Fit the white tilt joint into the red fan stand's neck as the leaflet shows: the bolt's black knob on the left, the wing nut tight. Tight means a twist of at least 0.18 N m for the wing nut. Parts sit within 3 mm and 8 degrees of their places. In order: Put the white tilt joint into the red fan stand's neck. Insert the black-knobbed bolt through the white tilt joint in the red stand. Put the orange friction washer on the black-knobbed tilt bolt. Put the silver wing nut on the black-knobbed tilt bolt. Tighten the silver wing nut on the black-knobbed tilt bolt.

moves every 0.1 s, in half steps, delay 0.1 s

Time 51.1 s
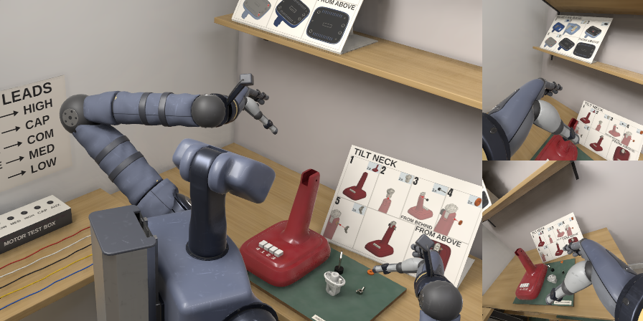C528 R592699520449544574581496558096t515488623i521606624m504606625r487607622l472604602e587737414 L523653597576557532519528406096t515512623i521394624m504394625r487393622l472396602e415651579

hold
R500494500 L500496500
R500482500e500484500 L500484500e500484500
R500468500e498468499 L500468500e500466500
R500456500e500456500 L498454499e500456500
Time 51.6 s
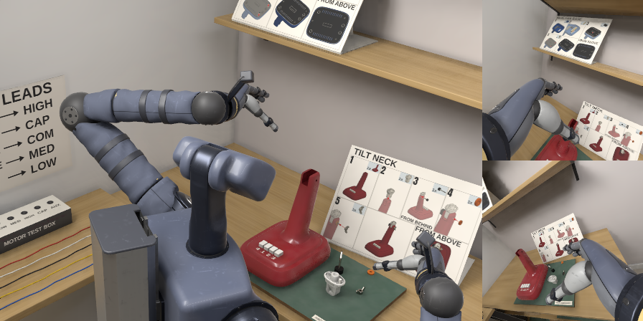C528 R592696520449544574581496558096t515488623i521606624m504606625r487607622l472604602e587736414 L523650597576557532519528406096t515512623i521394624m504394625r487393622l472396602e415649579

R500448500e505450503 L498446499e501454498
R500448500e505452503 L500448500e501456498
R500458500e500458500 L502458501e500458500
R500460500e498460499 L500462500e500458500
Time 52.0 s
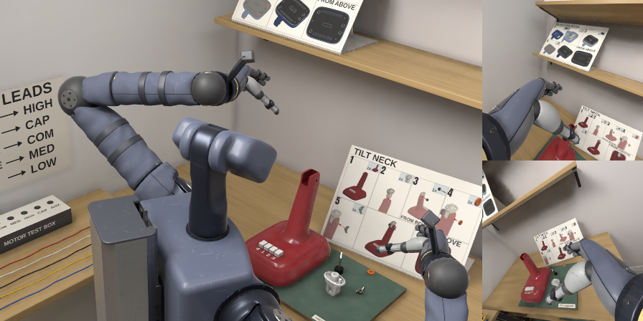C528 R592685520449544574581496558096t515488623i521606624m504606625r487607622l472604602e588725414 L523639597576557532519528406096t515512623i521394624m504394625r487393622l472396602e416640578

R498458499e498458499 L500460500e500458500
R498458499e500460500 L500458500e500458500
R500464500e498462499 L500462500e500460500
R502474501e493468496 L500474500e498464503
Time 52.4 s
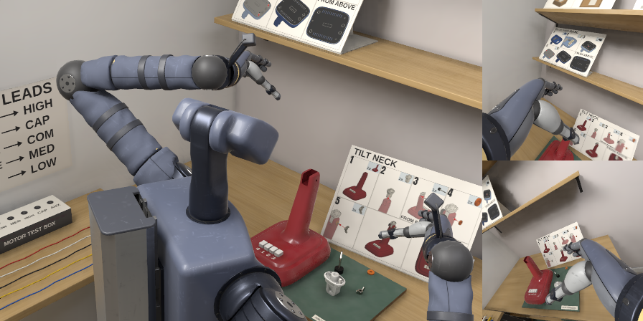C528 R592676519449544574581496558096t515488623i521606624m504606625r487607622l472604602e588716414 L523630597576557532519528406096t515512623i521394624m504394625r487393622l472396602e416630578

L500488500
R500498500
hold
hold
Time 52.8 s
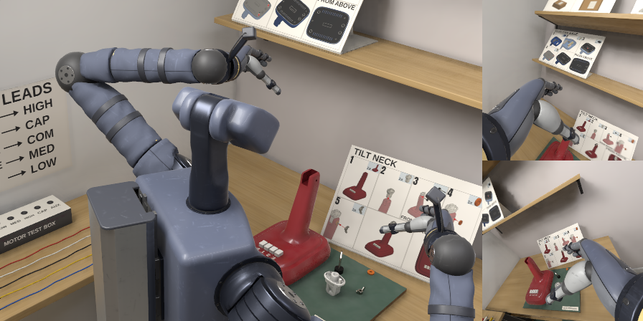C528 R592674520449544574581496558096t515488623i521606624m504606625r487607622l472604602e587712414 L523628597576557532519528406096t515512623i521394624m504394625r487393622l472396602e415626579

hold
B500500501
B502500507
B505500519
B508500534
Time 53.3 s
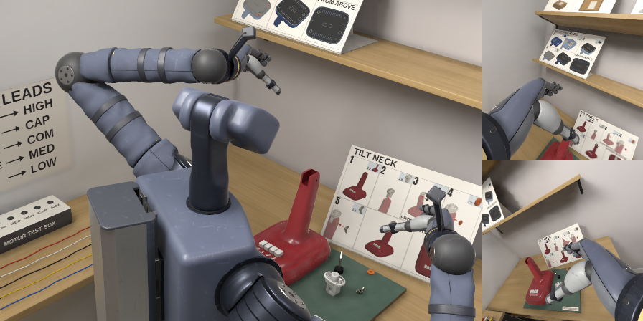C528 R592674520448544574581496559096t515488623i521606624m504606625r487607622l472604602e588712415 L522628598575557533520528406096t515512623i521394624m504394625r487393622l472396602e415626578

L501502503 B510500546
R499500504 L498500503 B513501557
B515501565
B516501570
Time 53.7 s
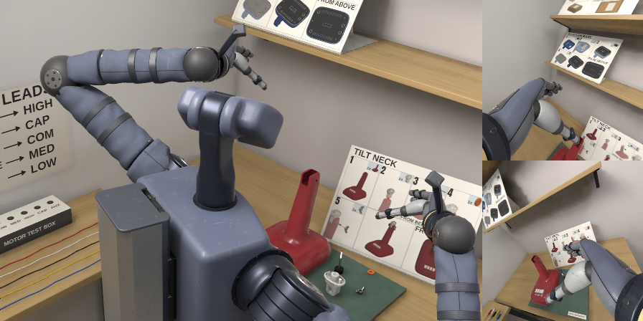C528 R591674537439544566572496569096t515488623i521606624m504606625r487607622l472604602e600712431 L511628604570557542532528409096t515512623i521394624m504394625r487393622l472396602e407626571

R499500502 B517501573
B518501574
B517501572
B515501567
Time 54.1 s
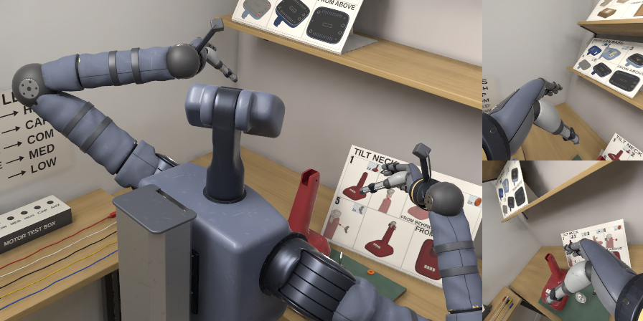C528 R583674564426544551555496583096t515488623i521606624m504606625r487607622l472604602e616712463 L491628612560557557551528419096t515512623i521394624m504394625r487393622l472396602e397626557

L498500499 B514501559
R499498497 B512501548
B509501537
B505500524
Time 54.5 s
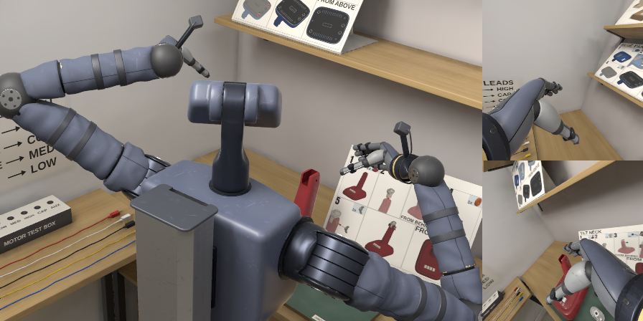C528 R573674584418544537539496592096t515488623i521606624m504606625r487607622l472604602e623712491 L473628615548557567565528429096t515512623i521394624m504394625r487393622l472396602e391626543

R502500497 B502500510
L502498497
R502498497
hold
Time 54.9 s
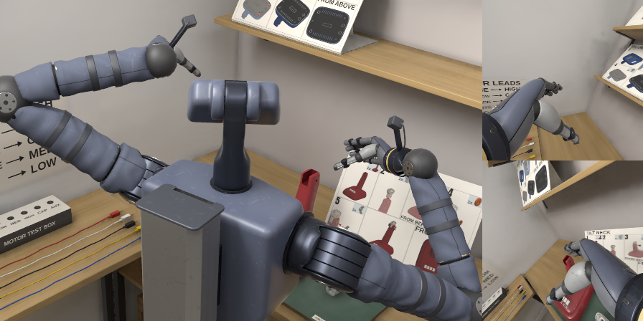C528 R570674588417544533535496594096t515488623i521606624m504606625r487607622l472604602e624712497 L469628615545557569568528432096t515512623i521394624m504394625r487393622l472396602e390626540

hold
hold
R498500499
hold
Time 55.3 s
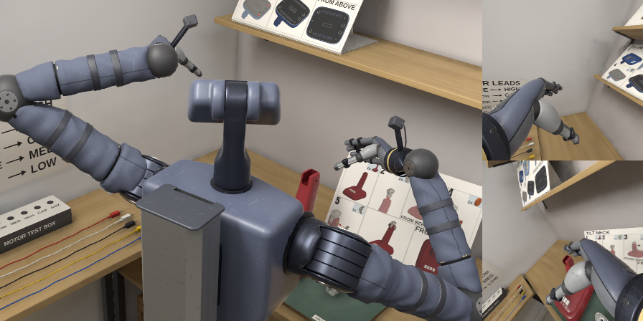C528 R570674588417544533535496593096t515488623i521606624m504606625r487607622l472604602e624712497 L470628615545557569568528432096t515512623i521394624m504394625r487393622l472396602e390626540

hold
hold
hold
Ri499500500m500495500r500499500
Ri497500500m500471496r500482501l500495503
